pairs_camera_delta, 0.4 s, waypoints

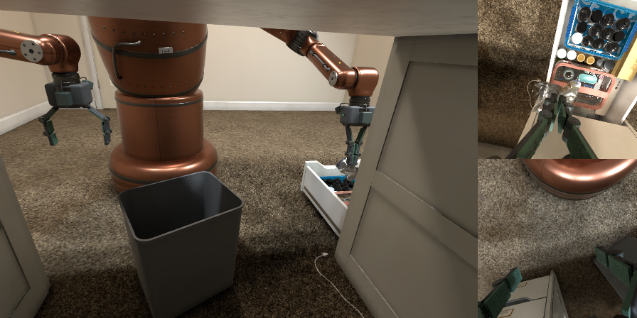R -486 -47 762, -5 91 42, 98 -3 18, 138. L 394 1 858, -2 97 23, 99 -2 14, 3. Camera 660, 5 -91 -41

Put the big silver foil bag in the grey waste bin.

R: position x=+0 y=+0 z=+0 | L: position x=-158 y=-21 z=-62 rotation rx=-3.9 ry=+4.8 rz=+2.4 grip=-3
